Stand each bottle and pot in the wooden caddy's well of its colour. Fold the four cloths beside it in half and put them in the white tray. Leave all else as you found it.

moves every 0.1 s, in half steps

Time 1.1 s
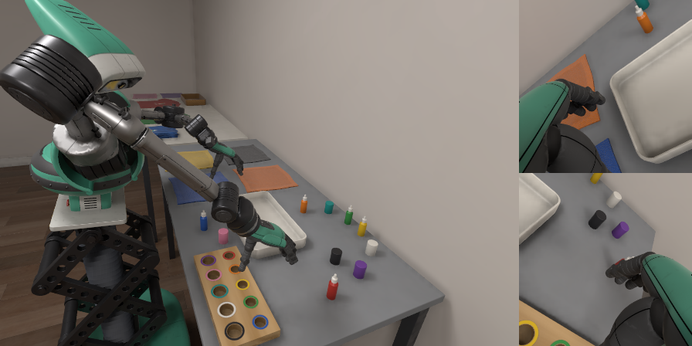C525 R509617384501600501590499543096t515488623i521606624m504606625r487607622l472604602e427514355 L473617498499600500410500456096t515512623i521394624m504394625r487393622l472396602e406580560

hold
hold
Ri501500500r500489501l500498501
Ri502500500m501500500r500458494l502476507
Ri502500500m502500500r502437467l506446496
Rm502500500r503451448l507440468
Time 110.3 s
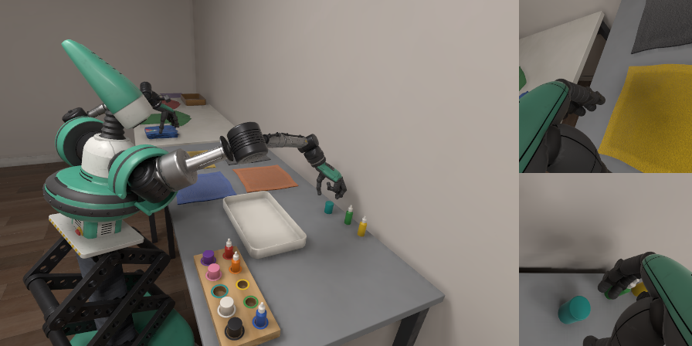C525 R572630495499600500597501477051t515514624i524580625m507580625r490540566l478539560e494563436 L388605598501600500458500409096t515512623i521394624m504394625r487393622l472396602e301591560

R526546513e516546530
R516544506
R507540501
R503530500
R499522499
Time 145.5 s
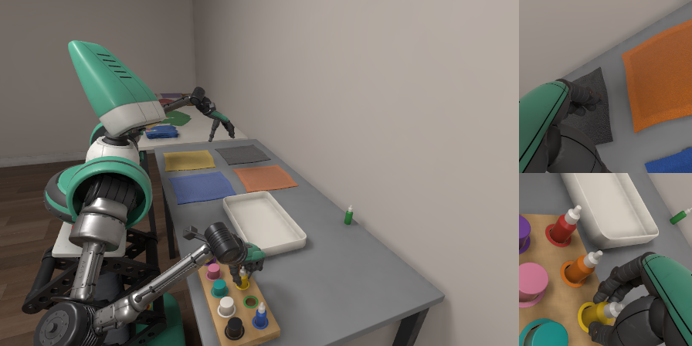C525 R495638391504600501545497589018t515529624i524562625m506563625r490543556l478542551e416629341 L458605571500600500419500441096t515512623i521394624m504394625r487393622l472396602e364591581

Rt500499500i500501500
Rt500498500i500502500m500502500
Rt500498500i500503500m500502500
Rt500495500i500506500m500506500r500499501l500499501
Rt500490500i500511500m500511500r500497503
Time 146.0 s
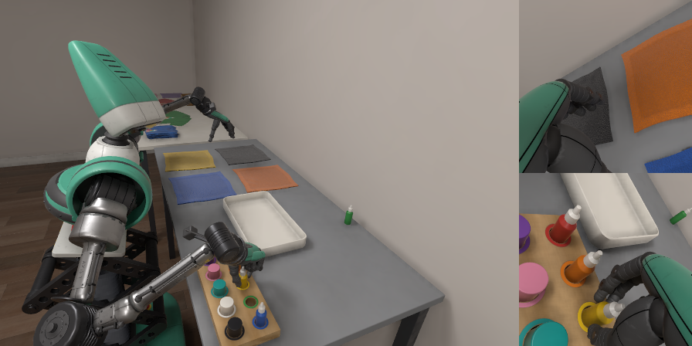C525 R495638391504600501545497589026t515526625i524566625m506567625r490542556l478541551e416629341 L458605571500600500419500441096t515512623i521394624m504394625r487393622l472396602e364591581

Rt500492500r500498506l501498505
Rl501499504
Rr500500503
Rr500500502l501499503
Rr500500502
Rr500500502l500499502
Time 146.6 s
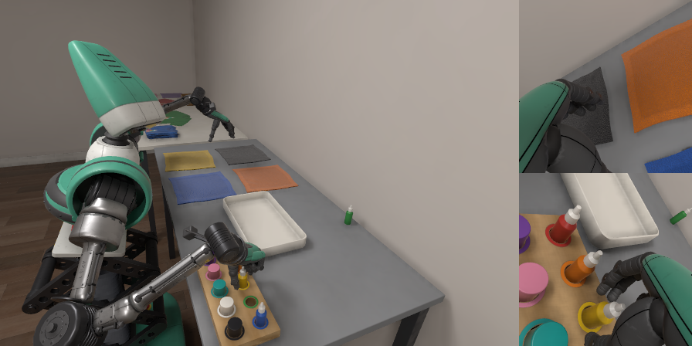C525 R495639391504600501545497589043t515518625i524575625m506576625r490540564l479538558e416629341 L458605571500600500419500441096t515512623i521394624m504394625r487393622l472396602e364591581

Rr500500502l500500501
Rr500500502l500500501
hold
R500498500l500501501
R500492500
R500482500
R500466500
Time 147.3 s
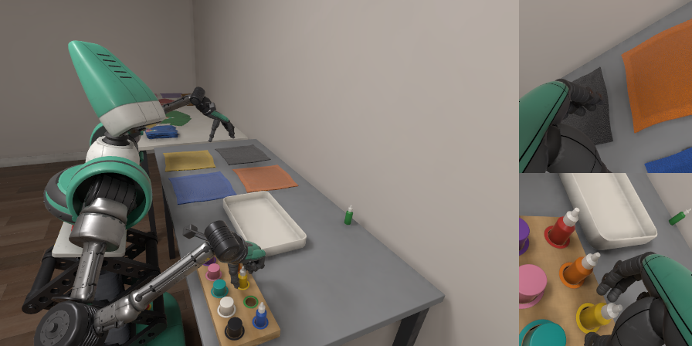C525 R495637391505600501545497589043t515518625i524575625m506576625r490540566l479539559e417629341 L458605571500600500419500441096t515512623i521394624m504394625r487393622l472396602e364591581

R500452500
R503446500
R507446498500502500500
R517456496501512501500
R529468494500522503500
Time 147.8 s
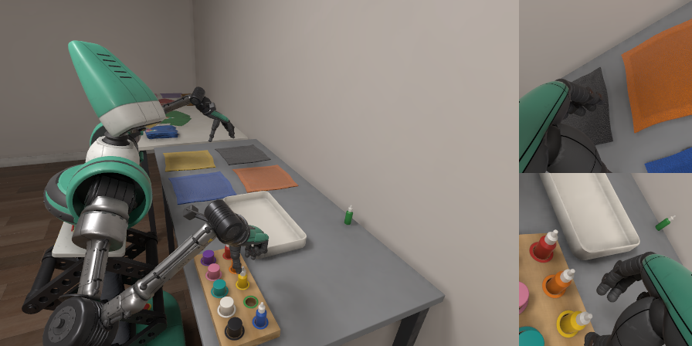C525 R497624391504600501548497588043t515518625i524575625m506576625r490540566l479539560e423623339 L458605571500600500419500441096t515512623i521394624m504394625r487393622l472396602e364591581

R542478492499530504500
R549484490499534504500t500498500i500502500m500502500
R551486491500536503500e519462490
R549488490499536501500m500501500
R546490487499536501500
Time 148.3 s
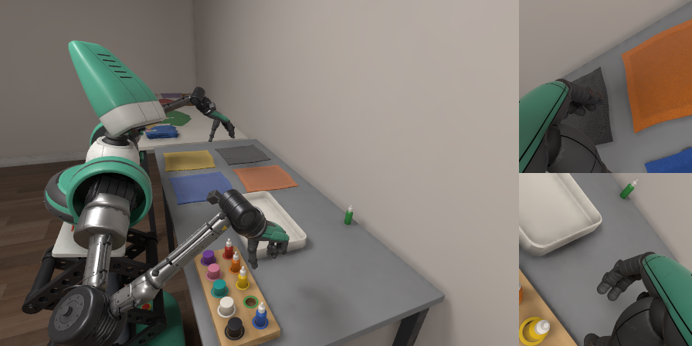C525 R509619389500600500572499570047t515516625i524577625m506578626r490540566l479539560e430614337 L458605571500600500419500441096t515512623i521394624m504394625r487393622l472396602e364591581

R545494486499536501500
R543498488499536499500
R542500486499536499500
R540500485499536499500
R540500485499536499500
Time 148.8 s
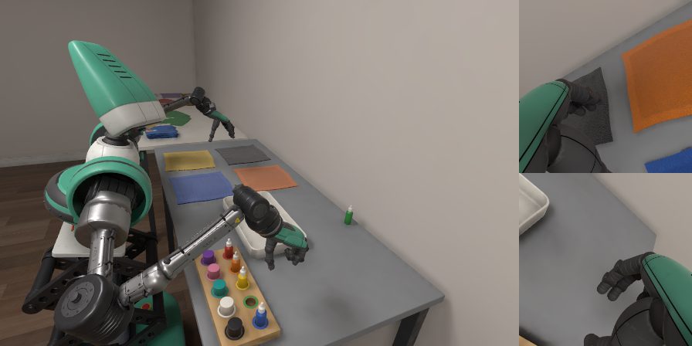C525 R521619385499600500591501542047t515516625i524577625m506578626r490540566l479539560e434607337 L458605571500600500419500441096t515512623i521394624m504394625r487393622l472396602e364591581

R542500486500536497500
R540500485500538497500
R539500486499536499500
R539498486499536499500
R542498486499536499500
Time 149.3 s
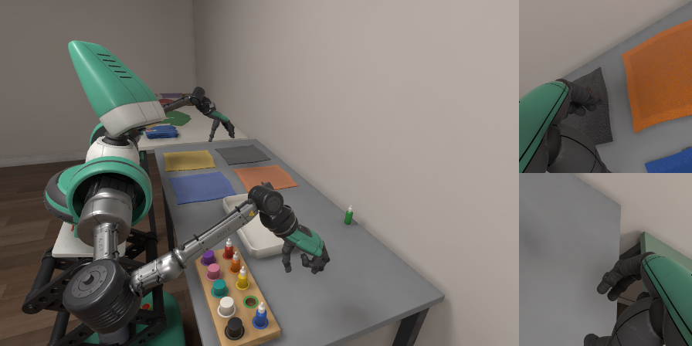C525 R532619382500600500600500510047t515516625i524577625m506578626r490540566l479539560e439599337 L458605571500600500419500441096t515512623i521394624m504394625r487393622l472396602e364591581

R542498486500536500500
R540500485500536500500
R539500486499536499500
R536498487499532499500
R532498488499528499500
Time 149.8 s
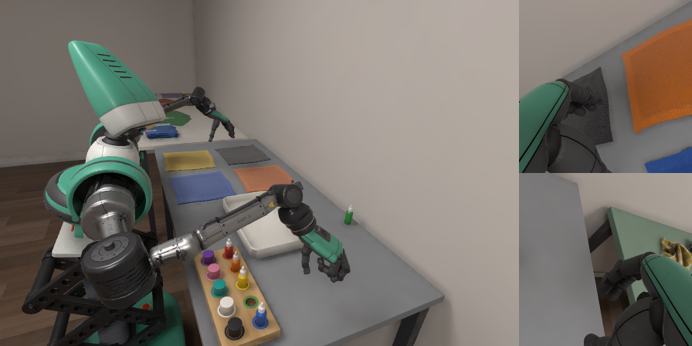C525 R543619378499600500597501477047t515516625i524577625m506578626r490540566l479539560e446586341 L458605571500600500419500441096t515512623i521394624m504394625r487393622l472396602e364591581

R521500492500520497500
R512500495500512497500
R505500497500506500500
hold
hold
